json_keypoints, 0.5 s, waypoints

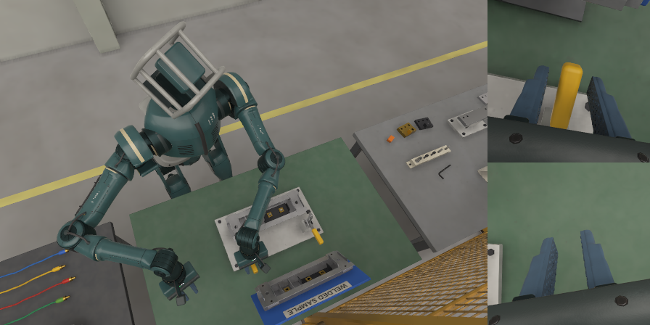R 529 -324 1016, 42 0 -91, 1 -100 1, 25. L 591 -96 937, 34 -8 -94, -25 -97 -1, 40. Base. Camera 655 -239 2067, -34 30 -89, 61 79 3
{"right": {"points": [478.5, -323.5, 1125.2, 529.1, -301.3, 1016.3, 529.5, -346.5, 1016.6]}, "left": {"points": [549.6, -86.6, 1049.2, 583.2, -125.2, 936.5, 598.3, -66.7, 937.2]}, "base": [0.0, 0.0, 0.000]}

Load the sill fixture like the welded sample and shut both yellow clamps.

{"right": {"points": [478.5, -323.4, 1125.3, 529.1, -301.3, 1016.3, 529.5, -346.4, 1016.7]}, "left": {"points": [549.6, -86.5, 1047.9, 586.4, -112.6, 935.4, 595.0, -79.4, 935.7]}, "base": [-0.2, 0.2, 0.000]}
